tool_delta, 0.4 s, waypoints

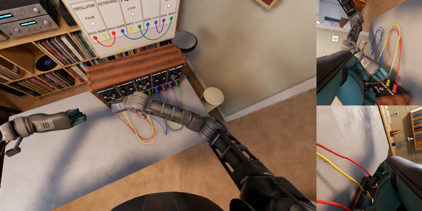R -218 586 239, -21 82 54, -93 0 -37, 15, tips 17 26 106, 18 67 108, 7 44 74, -10 40 66. L -346 438 137, 4 75 66, -100 1 6, 14, tips 17 -27 107, 17 -67 108, 6 -43 75, -10 -40 66. Base. Head -5 68. Camera 1516, 0 93 37, 100 0 0

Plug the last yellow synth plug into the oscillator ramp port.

R496415474497498497499t500501500i500500500m500500500r500500500 L500500500500500500501t500500500i500500501m499500499r500500500 B500500500
